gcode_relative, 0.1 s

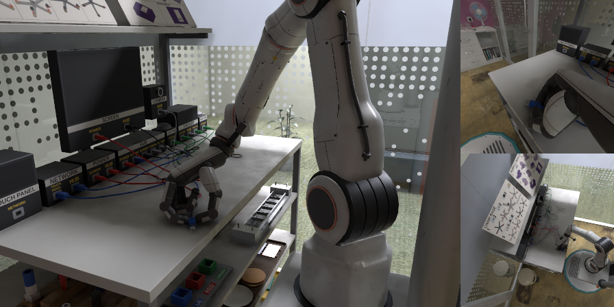R 407 -65 -4, -26 43 -86, 86 51 0, 1, tips 26 49 153, 26 82 155, 9 62 103, -14 57 92, -30 56 83. Base. Camera -1 608 415, 40 -87 -30, -91 -42 -1

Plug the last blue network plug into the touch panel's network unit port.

G91 G1 X-0.2 Y-0.2 Z0.4 A0.0 B0.0 C0.0 S0.4
M100 (thumb) 0.1 1.1 -0.2
M100 (middle) 0.0 0.4 -1.7
M100 (ring) 0.0 0.0 -2.0
M100 (little) 0.4 0.9 -2.2
